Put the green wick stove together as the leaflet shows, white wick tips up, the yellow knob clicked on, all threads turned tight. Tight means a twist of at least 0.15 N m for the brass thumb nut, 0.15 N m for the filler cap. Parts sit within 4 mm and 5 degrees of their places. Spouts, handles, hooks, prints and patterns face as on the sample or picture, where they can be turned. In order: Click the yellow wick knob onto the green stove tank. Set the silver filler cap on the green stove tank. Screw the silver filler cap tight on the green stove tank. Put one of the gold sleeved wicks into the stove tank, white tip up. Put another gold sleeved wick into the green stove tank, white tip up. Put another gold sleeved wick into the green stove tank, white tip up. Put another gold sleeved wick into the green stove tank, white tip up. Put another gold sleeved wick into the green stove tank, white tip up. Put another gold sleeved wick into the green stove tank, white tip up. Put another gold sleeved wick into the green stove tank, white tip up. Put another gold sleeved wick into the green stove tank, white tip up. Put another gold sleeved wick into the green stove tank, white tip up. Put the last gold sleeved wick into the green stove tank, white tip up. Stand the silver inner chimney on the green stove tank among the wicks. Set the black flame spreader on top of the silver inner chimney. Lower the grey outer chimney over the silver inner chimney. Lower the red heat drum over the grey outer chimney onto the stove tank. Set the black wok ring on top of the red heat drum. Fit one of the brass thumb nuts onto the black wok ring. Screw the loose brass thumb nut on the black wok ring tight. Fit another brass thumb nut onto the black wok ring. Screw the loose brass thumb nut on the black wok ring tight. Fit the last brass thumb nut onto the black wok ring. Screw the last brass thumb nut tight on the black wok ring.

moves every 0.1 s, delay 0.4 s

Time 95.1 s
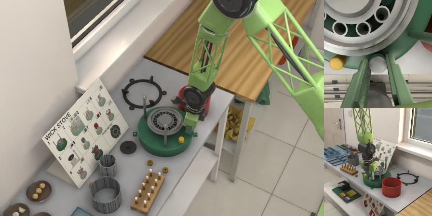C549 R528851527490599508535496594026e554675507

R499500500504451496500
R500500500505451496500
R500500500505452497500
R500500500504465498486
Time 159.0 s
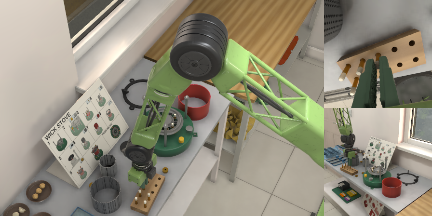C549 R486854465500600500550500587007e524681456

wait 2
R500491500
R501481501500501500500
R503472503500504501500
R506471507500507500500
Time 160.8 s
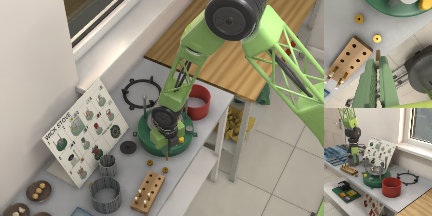C549 R509834488500600500586500552007e546663472

R503493541500518499500
R497494542500518499500
R493497541500518500500
R492500537501518500500
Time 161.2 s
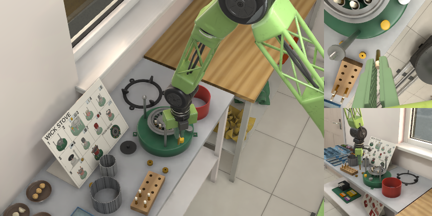C549 R518830504499600500596501527007e555659483

R493507527501515500500
R495511516500511500500
R498508508500506500500
hold
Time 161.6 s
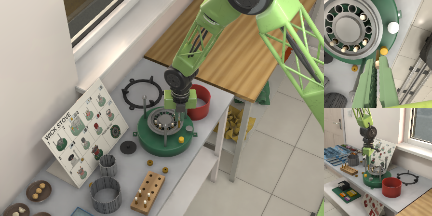C549 R518828521500600499600500500007e560661493

hold
hold
R499504499
R499509499
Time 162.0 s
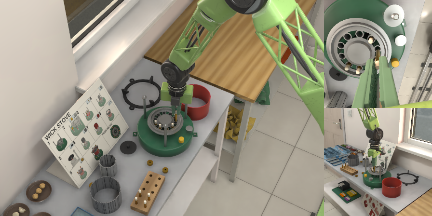C549 R516831529500600499599500483007e558665499

R500516500
R500521500
R500522500
R500520500
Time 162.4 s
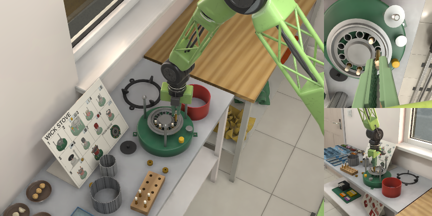C549 R515832529500600500599500483007e558665499

R500515500
R500511500
R500506500
hold
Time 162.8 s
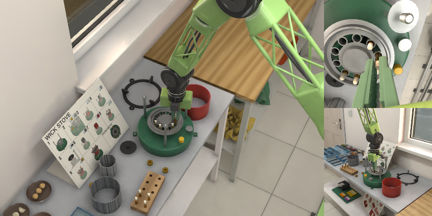C549 R515839529500600500599500483007e554671501

R500504500500501500500
hold
hold
R499502500500500500508
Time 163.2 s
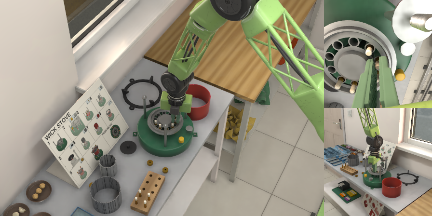C549 R515843529500600500599500483007e552674503

R499501500
R500500500
R500498500
R500491500
